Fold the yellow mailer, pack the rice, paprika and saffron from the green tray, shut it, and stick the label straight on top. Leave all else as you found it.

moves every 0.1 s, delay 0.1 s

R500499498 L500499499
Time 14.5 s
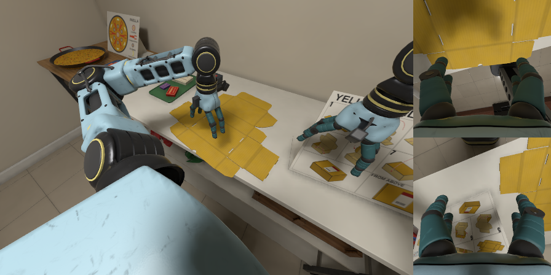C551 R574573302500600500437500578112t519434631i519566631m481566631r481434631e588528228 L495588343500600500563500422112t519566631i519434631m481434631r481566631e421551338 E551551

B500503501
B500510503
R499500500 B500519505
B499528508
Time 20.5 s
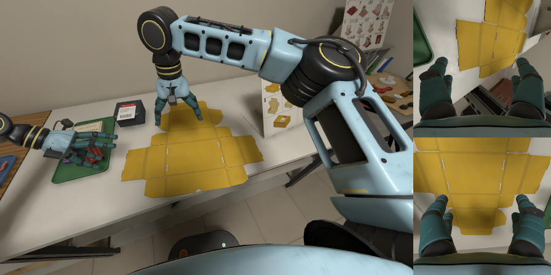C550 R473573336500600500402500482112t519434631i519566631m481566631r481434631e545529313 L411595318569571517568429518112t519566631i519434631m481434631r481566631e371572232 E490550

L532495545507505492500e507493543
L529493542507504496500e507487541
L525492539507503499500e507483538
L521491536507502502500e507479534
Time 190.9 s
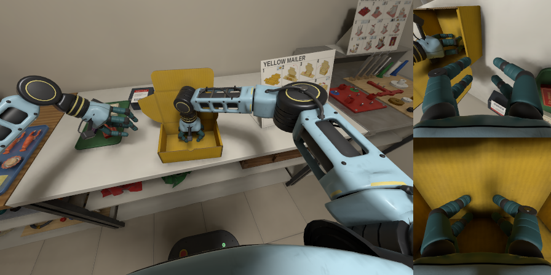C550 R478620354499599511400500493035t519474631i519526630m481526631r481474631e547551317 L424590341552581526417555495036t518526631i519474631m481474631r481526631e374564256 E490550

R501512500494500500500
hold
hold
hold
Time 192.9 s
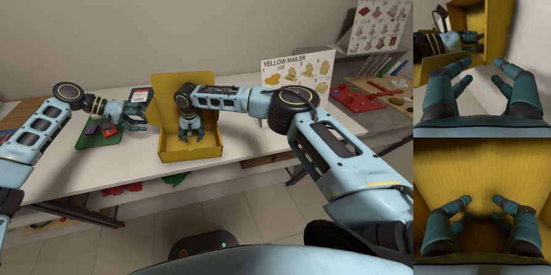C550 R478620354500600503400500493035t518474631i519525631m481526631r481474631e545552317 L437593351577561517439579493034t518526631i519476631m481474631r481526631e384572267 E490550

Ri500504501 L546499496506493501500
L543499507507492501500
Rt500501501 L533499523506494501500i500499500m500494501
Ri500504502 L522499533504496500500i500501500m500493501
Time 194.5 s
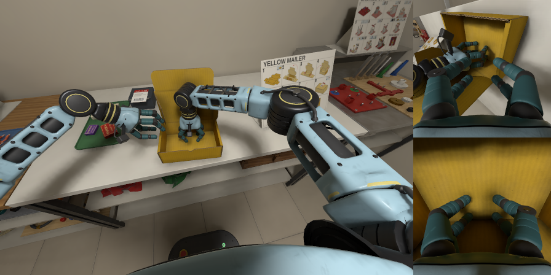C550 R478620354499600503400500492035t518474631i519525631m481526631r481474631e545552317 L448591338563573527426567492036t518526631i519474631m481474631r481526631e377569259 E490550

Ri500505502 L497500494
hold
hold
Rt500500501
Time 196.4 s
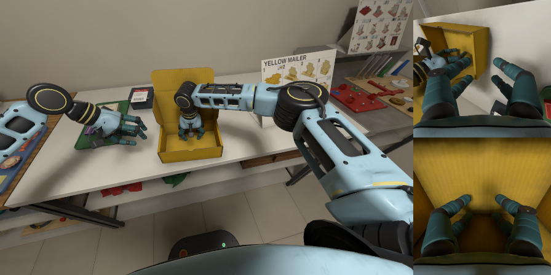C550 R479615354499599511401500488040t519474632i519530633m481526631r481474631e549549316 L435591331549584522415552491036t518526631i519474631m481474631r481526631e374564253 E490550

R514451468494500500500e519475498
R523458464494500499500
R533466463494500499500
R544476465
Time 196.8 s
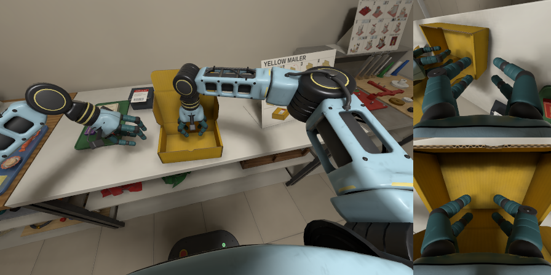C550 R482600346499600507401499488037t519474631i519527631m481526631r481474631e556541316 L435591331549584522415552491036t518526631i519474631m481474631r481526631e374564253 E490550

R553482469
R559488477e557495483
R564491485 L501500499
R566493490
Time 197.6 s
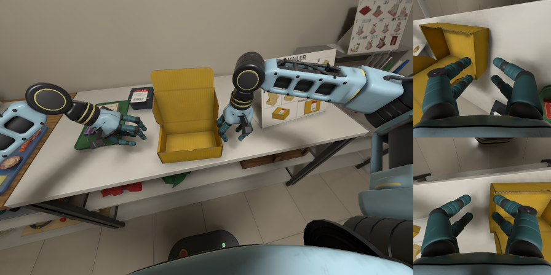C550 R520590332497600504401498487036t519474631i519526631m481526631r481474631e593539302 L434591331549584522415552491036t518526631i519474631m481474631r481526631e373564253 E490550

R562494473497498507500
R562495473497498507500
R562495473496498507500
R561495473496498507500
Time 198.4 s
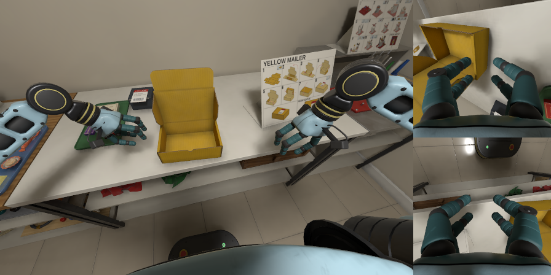C550 R561586315480598498403480484036t519474631i519526631m481526631r481474631e620551259 L434591331549584522415552491036t518526631i519474631m481474631r481526631e373564253 E490550

hold
hold
hold
R500500499
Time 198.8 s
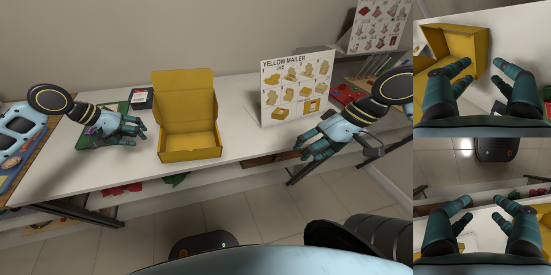C550 R571586310476597496405475483036t519474631i519526631m481526631r481474631e620555248 L434591331549584522415552491036t518526631i519474631m481474631r481526631e373564253 E490550

hold
hold
hold
R501500499 L499499498
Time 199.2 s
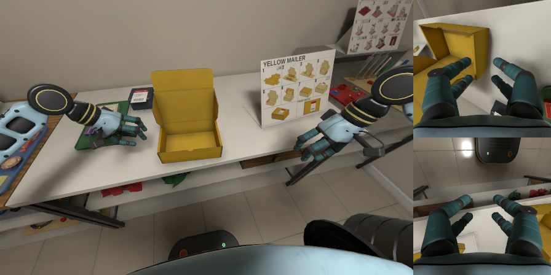C550 R571586310476597496405476483036t519474631i519526631m481526631r481474631e620555248 L434591331549584522415552491036t518526631i519474631m481474631r481526631e373564253 E490550

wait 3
L500500499
R500499499
hold
B501503498
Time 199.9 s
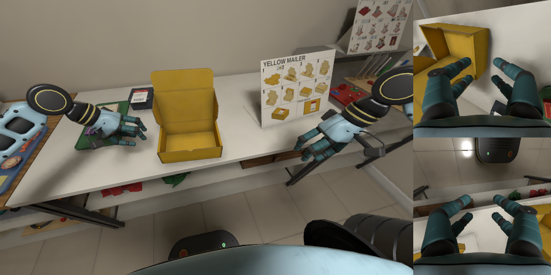C550 R572586310476597496405476483036t519474631i519526631m481526631r481474631e620555248 L434591331549584522415552491036t518526631i519474631m481474631r481526631e373564253 E490550

B505511491
B510523481
B515535471
B520544463
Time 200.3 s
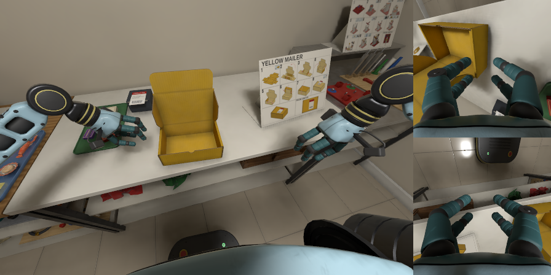C550 R571586310476597496405475483036t519474631i519526631m481526631r481474631e620555250 L433591331549585522415551491036t518526631i519474631m481474631r481526631e373564251 E490550

B523551457
B525555453
B526556452
B526555453
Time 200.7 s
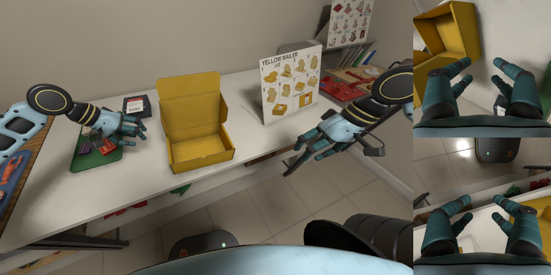C550 R572586310476597496405476483036t519474631i519526631m481526631r481474631e623555250 L434591331549584522415552491036t518526631i519474631m481474631r481526631e376564250 E490550

B524551457
B520544462
B516535470
B511525479
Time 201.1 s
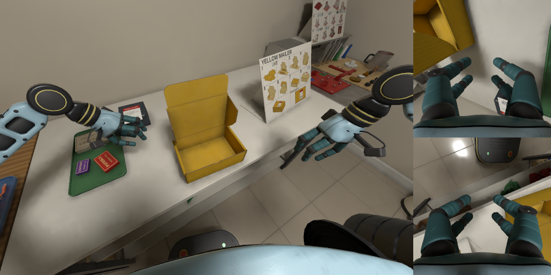C550 R572586310477597496404476483036t519474631i519526631m481526631r481474631e621555248 L435591331549584522415552491036t518526631i519474631m481474631r481526631e374564253 E490550

B506513489
hold
hold
hold
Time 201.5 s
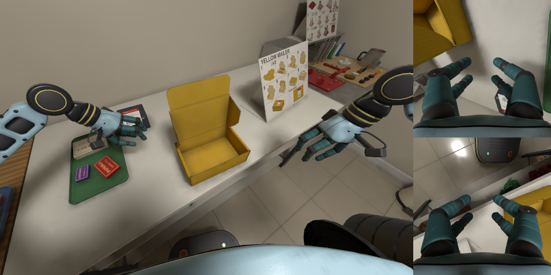C550 R572586310476597496404476483036t519474631i519526631m481526631r481474631e621555248 L435591330549584522415552491036t518526631i519474631m481474631r481526631e373564253 E490550

hold
hold
L499500499
hold
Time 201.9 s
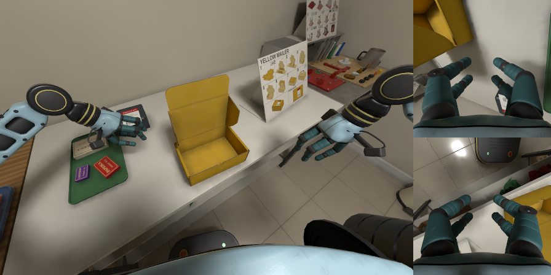C550 R572586310476597496404476483036t519474631i519526631m481526631r481474631e620555248 L434591331549584522415552491036t518526631i519474631m481474631r481526631e373564253 E490550

hold
hold
hold
E503500
E521501
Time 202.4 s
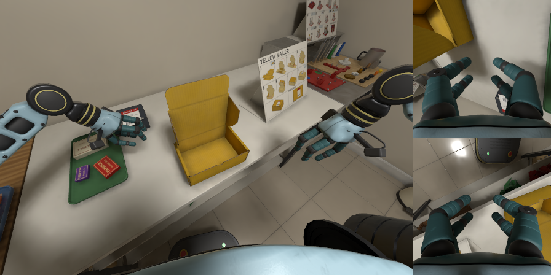C550 R572586310476597496404476483036t519474631i519526631m481526631r481474631e620555248 L434591331549584522415552491036t518526631i519474631m481474631r481526631e373564253 E490550

E551502
E582503
E599504
E596504
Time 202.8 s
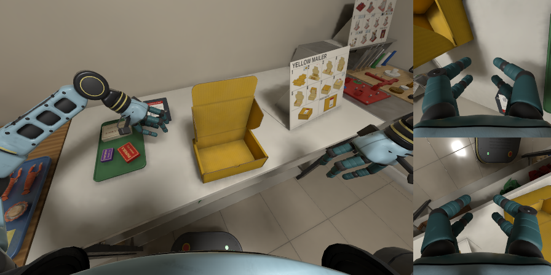C551 R590586285476597503404476510036t519474631i519526631m481526631r481474631e619555212 L464591344553584507416552515036t518526631i519474631m481474631r481526631e383564287 E506551

E572503
hold
hold
hold
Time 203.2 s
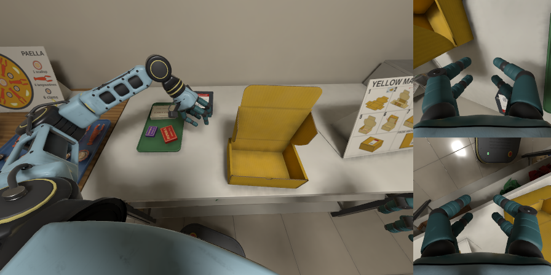C551 R600586260477597508409476534036t519474631i519526631m481526631r481474631e610555183 L492591348553584494422552535036t518526631i519474631m481474631r481526631e400564312 E520552

hold
hold
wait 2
L488501509502507503500t500511500i500488500m500488500r500512500
L477503519505514506500t500523500i500476500m500476500r500523500
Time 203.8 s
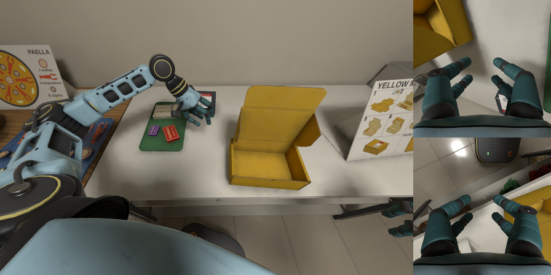C551 R600586260477597508409476534036t519474631i519526631m481526631r481474631e610555182 L492591349552585493422551537039t518528632i519473631m481473631r481527631e400564313 E520552

L468504527507519508500t500531500i500467500m500467500r500533500
L466504530507521508500
L465504530507521509500t500514499
L466504530507521509500
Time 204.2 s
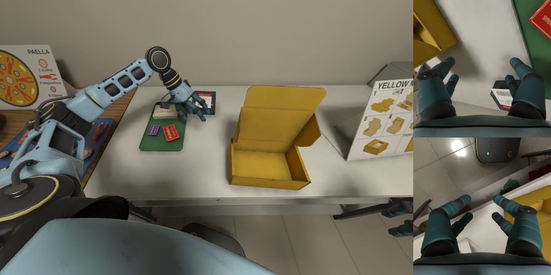C551 R600586260477597508409476534036t519474631i519526631m481526631r481474631e610555182 L482592357544589489428542555097t518557632i519444632m481444632r481556632e402563314 E520552

L465504529508521509500
L466505529508521509500
L465505529508521509500
L465505529508521510500
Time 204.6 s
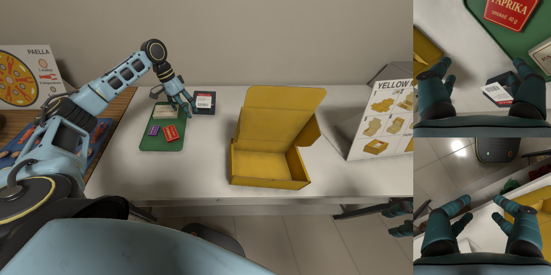C551 R600586260477597509409476534036t519474631i519526631m481526631r481474631e610555182 L470594367532594487441530575104t518560631i519440631m481440631r481560631e405562316 E520552

L465504530508521510500
L465504529508521510500
L465504529508521509500
L465504529508521509500
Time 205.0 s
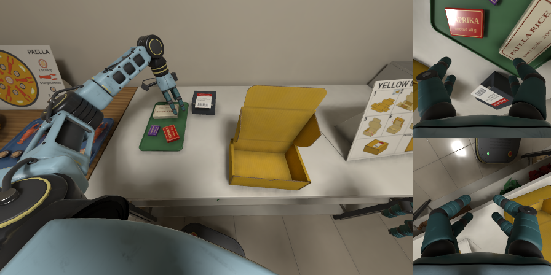C552 R600586260477597508409476534036t519474631i519526631m481526631r481474631e610555182 L458596378519597489459518589104t518560631i519440631m481440631r481560631e409560319 E520552

L465505529508521509500
L466504529509521510500
L466505529509521510500
L467504528508520509500
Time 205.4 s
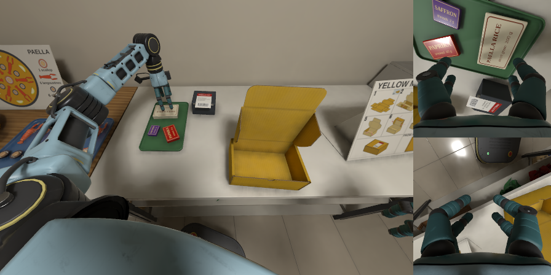C552 R600586260477597508409476534036t519474631i519526631m481526631r481474631e610555182 L447598388508600494481507598104t518560631i519440631m481440631r481560631e413557321 E520552

L476503520506515507500
hold
hold
hold
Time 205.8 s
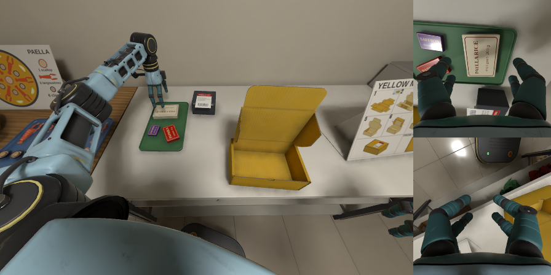C552 R600586260477597508409476534036t519474631i519526631m481526631r481474631e610555182 L439599394500600499497501600104t518560631i519440631m481440631r481560631e416556323 E520552

L499499499
hold
L501506499
L503518498e499505499
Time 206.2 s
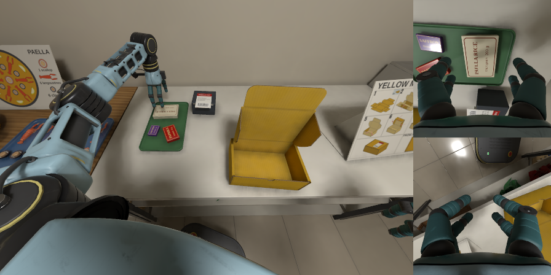C552 R600586260477597508409476534036t519474631i519526631m481526631r481474631e610555182 L439599394500600500497500600104t518560631i519440631m481440631r481560631e416556323 E520552

L504528497e498509498
L504532496500499500500e498511498
L503531497
L501528498
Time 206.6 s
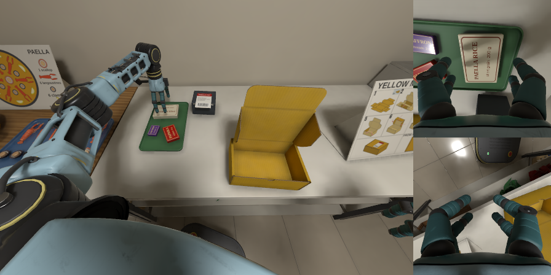C552 R600586260477597508409476534036t519474631i519526631m481526631r481474631e610555182 L441608394500600500497500600104t518560631i519440631m481440631r481560631e415558322 E520552

L500523499
L499517499
L500513499
L500512498
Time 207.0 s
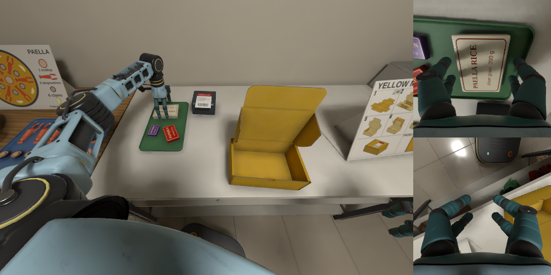C552 R600586260477597508409476534036t519474631i519526631m481526631r481474631e610555182 L441616394500600500496500600104t518560631i519440631m481440631r481560631e415561322 E520552

L500509499
hold
L499502499
hold
